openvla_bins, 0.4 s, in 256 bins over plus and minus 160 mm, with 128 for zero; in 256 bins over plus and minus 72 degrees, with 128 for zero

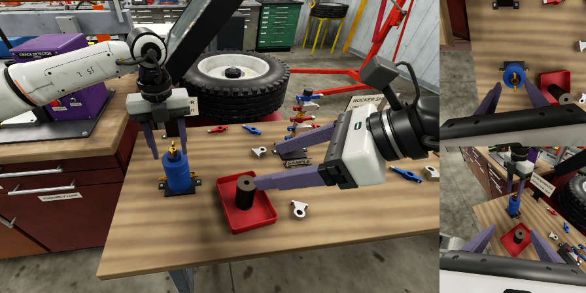R 102 33 375, -61 27 75, 53 -56 63, 97. L -135 12 536, 0 75 66, 97 -17 19, 64. Base. Head 15 41. Camera 526, 0 -75 -66

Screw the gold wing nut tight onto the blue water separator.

128 128 128 128 128 128 194 90 133 123 128 125 125 128 128 128 128 128 128
